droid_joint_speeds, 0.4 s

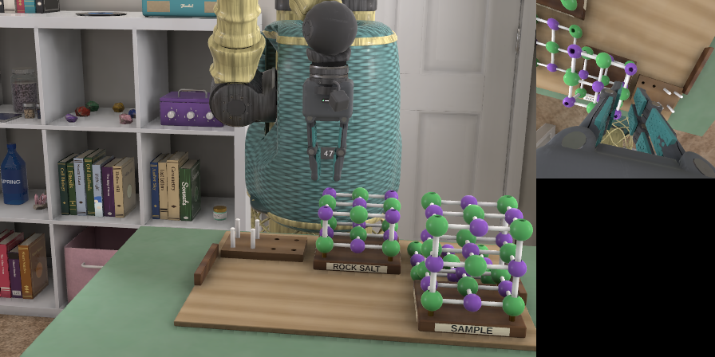R joints 159 -1 21 109 -8 -51 31, 653 -39 173, 0 0 -100, -12 -99 0, 22. Torso joints 457. Camera 1872 -120 490, -96 -1 -27, -2 100 1

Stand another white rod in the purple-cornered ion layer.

[-0.09, 0.20, -0.26, 0.16, -0.18, 0.22, -0.17, 0.80, -0.001]
